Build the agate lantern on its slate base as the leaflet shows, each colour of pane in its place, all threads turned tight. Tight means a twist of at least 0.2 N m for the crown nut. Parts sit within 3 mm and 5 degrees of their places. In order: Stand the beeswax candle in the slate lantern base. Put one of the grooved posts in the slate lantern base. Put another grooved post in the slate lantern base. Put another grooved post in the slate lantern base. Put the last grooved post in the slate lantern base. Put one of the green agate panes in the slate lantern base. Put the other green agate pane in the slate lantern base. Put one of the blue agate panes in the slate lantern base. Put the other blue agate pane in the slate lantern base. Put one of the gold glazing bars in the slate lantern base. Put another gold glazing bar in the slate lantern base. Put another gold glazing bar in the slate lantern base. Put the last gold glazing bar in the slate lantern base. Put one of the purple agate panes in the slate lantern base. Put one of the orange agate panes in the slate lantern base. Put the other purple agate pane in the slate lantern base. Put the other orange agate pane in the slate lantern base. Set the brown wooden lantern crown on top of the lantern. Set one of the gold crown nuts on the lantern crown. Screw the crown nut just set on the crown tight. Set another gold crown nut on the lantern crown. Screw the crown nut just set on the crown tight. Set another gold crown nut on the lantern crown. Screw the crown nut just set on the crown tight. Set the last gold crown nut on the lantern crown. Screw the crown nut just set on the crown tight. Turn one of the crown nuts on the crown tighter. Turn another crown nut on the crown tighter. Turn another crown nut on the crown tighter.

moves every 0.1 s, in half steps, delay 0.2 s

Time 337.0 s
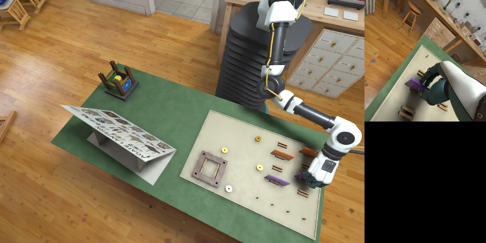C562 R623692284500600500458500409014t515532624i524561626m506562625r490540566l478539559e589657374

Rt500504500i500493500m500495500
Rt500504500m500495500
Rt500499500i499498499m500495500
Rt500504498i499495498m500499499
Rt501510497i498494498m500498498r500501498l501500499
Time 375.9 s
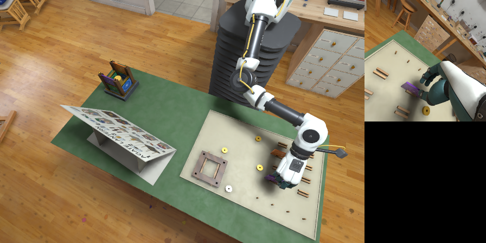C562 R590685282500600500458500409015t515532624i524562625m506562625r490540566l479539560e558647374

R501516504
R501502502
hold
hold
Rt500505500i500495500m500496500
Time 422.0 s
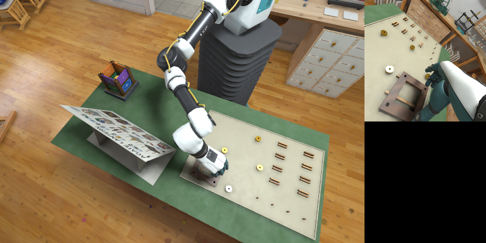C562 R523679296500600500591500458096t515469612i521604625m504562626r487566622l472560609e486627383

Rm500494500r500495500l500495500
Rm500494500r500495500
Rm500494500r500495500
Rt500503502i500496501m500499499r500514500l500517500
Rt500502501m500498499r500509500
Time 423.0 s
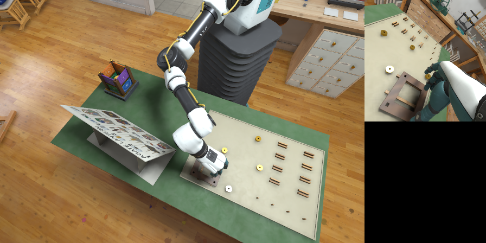C562 R523679296500600500591500458084t515475616i521596625m504551625r487559622l472557609e486627383

Ri500496500r500494500
Rt500503502i500496500r501497500
Rt500502501i500496500
Rt500502501i500496500
Rt500506503i500496500r500499500
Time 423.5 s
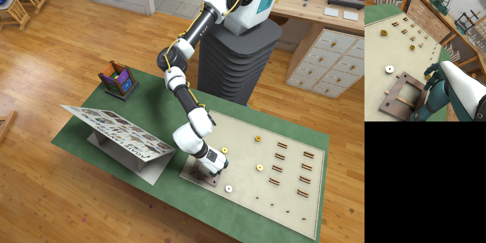C562 R523679296500600500591500458075t515481619i521591625m504551625r488552622l472553609e486627383

Ri500496500
Rt500505503i500495500
Rt500505502i500495500
Rt500504502i500495500
Rt500504502i500495500
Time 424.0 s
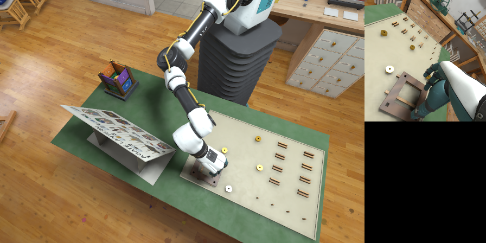C562 R523679296500600500591500458066t515487622i521584625m504551625r488551622l472553609e486627383

Rt500503501i500495500
Rt500506501i500495500
Ri500495500
Rt500504500i500495500
Rt500503500i500495500
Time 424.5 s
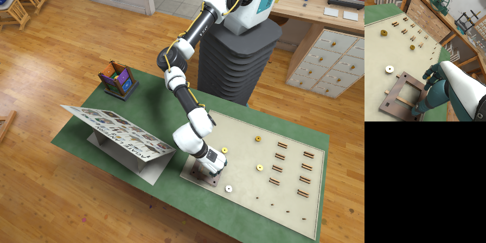C562 R523679296500600500591500458055t515494625i521576626m504551625r488551622l472553609e486627383

Rt500504500i500495500
Rt500504500i500495500
Ri500495500
Rt500503500i500494500
Rt500503500i500494500
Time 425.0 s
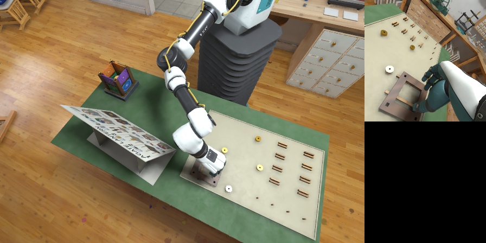C562 R523679296500600500591500458044t515500625i521569626m504551625r488551622l472553609e486627383

Rt500504500i500494500
Rt500505500i500494500
Rt500506500i501494500
Rt500512500i501494500
Rt500515500i500494500
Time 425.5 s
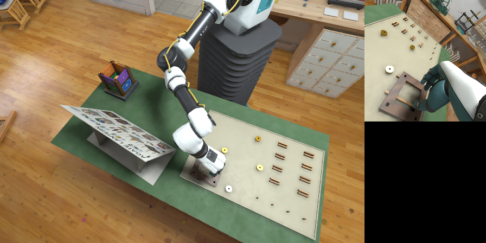C562 R523679296500600500591500458035t515505625i521560626m504551625r488551622l472553609e486627383

Rt500515500i500494500
Rt500513500i500495500
Rt500511499
Rt500510499
Rt500509500
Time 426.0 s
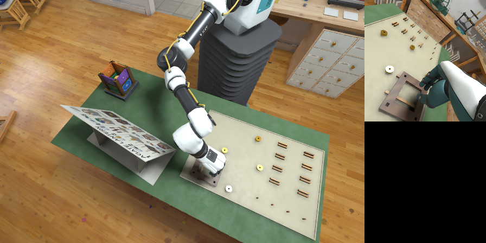C562 R523679296500600500591500458012t515525625i521552626m504551625r488551622l472553609e486627383

R501482504t500496500i500519500m500516500r500516500l499516500
R501460504t500481500i500527500m500529501r500529500l499525501
R499478504t500469500i499535500m500540501r500535500l500538499
R492536506t500465499i500539499m500541500r500539500l499533496
R490576505500502500500t500465494i500540492m500538494r500535496l498532487
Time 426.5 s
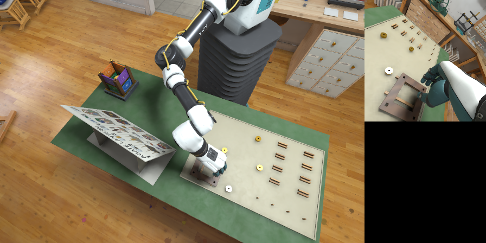C562 R523674296500600500591500458034t515521625i521570626m504571626r488571622l471572610e484625383

R492576506t500469490i500530489m500528490r500535489l500525485
R497556503t501478490l502518487
R499536504t498487493i500511493m500511494l502510492
R501518504t499495496m500506497r500504497l501505496
hold
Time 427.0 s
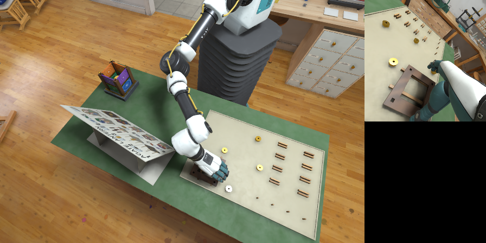C562 R521691297500600500590500457096t516474616i521617617m504618617r487621613l472613596e488632384

R501498502l499505496
hold
hold
R501512502t501500500
R501526504
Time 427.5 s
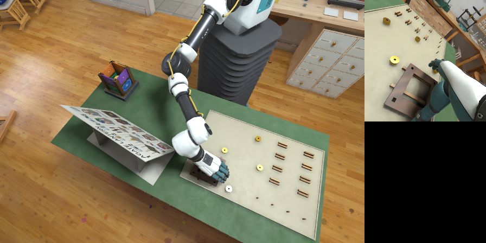C562 R521693297500600500590500457096t514471613i521622614m504623615r487623611l472618592e489634384

R501532504
R501528502
R501516502
hold
R501494502
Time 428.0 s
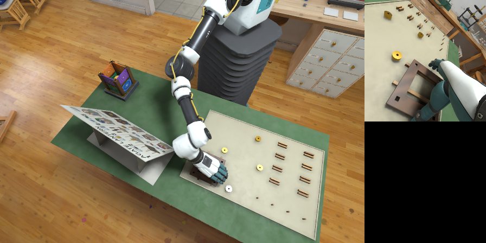C562 R521700297500600500590500457096t515471613i521622614m504623615r487623611l472618592e492638384

hold
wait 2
Rt500503502i500495504m500495504r500495504l500495505
hold
Ri500494504m500494504r500495504l500495505
Rt500502501i500493504m500494503r500494504l500495504
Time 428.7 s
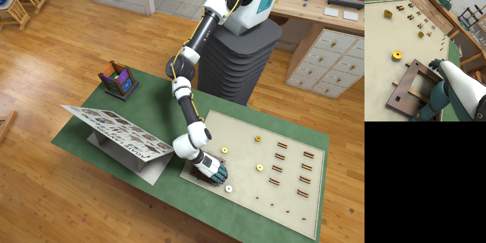C562 R521700297500600500590500457096t515472613i521621614m504622616r487622612l472617592e493639384

Rt500502502i500494504m500494504r500494504l500496503
Rt500503502i500495503m500495503r500494504l500496503
Ri500500499m500495503r500494503l500492505
Rt500501500i500496501m500499500r500493503l500495503
Rt499505502i500494503m500498500r500497501
